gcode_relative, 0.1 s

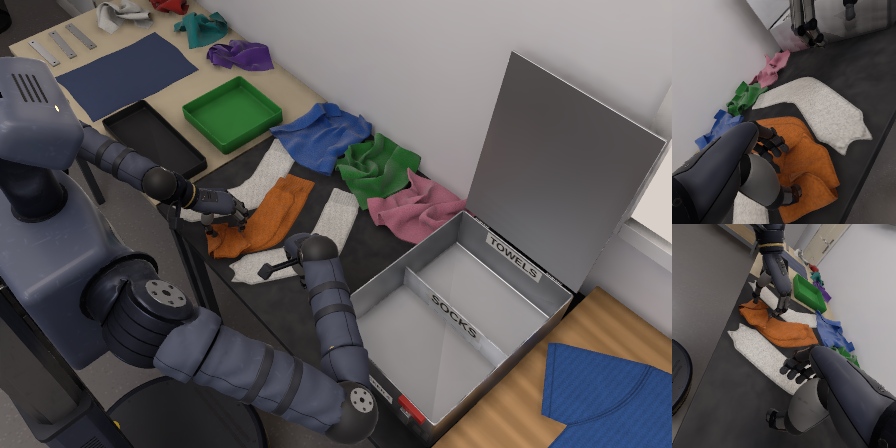R 422 -112 904, 0 0 -100, 36 93 0, 53, tips 15 13 124, 21 81 125, 4 81 125, -12 81 122, -27 82 109. L 397 133 843, 6 -3 -100, -88 47 -7, 48, tips 15 -14 125, 21 -78 126, 4 -78 125, -12 -78 122, -28 -77 109. Base. Camera -26 -738 2062, 41 46 -79, 73 -68 -1

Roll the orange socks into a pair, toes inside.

T1 G91 G1 X0.0 Y0.0 Z0.0 A0.0 B0.0 C0.0 S52.5
T2 G91 G1 X-3.2 Y0.6 Z2.0 A-0.6 B-0.3 C0.0 S33.5
T2 M100 (thumb) 0.0 -2.8 0.1
T2 M100 (index) 0.0 -2.7 0.0
T2 M100 (middle) 0.0 -2.7 0.0
T2 M100 (ring) 0.0 -2.6 0.0
T2 M100 (little) -0.2 2.8 0.8
